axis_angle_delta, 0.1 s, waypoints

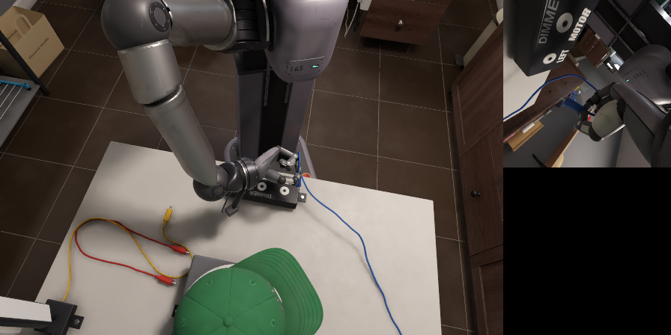R 366 -64 133, 40 90 -17, -91 37 -18, 0, tips 14 30 90, 16 44 91, 5 37 53, -8 36 47. Base. Camera 652 -241 755, -45 10 -89, 19 98 2

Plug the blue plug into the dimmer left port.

position: 0.2 -1.1 -2.8; rotation: 0.05 0.95 -0.31 21.6; gripper: 0.0; thumb: 0.2 0.9 -0.5; index: 0.2 -0.9 -0.5; middle: 0.0 0.0 0.0; ring: 0.0 -0.1 0.1
